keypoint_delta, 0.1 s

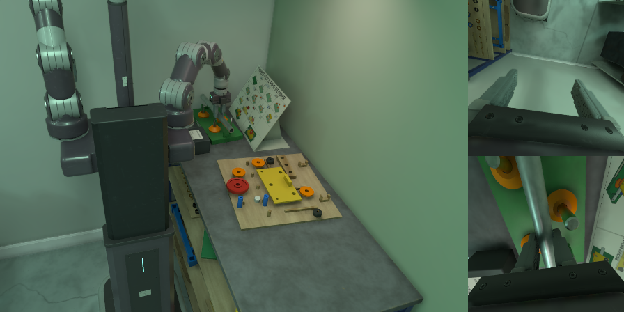R 3 990 1749, 0 100 -1, 91 0 42, 26. L -635 716 1461, 0 100 0, -95 0 -33, 94. Base. Camera 1082, 5 58 81, 100 -8 0

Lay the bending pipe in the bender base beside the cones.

R501505498522500516474500494 L500500499500500501500500501 B500500500
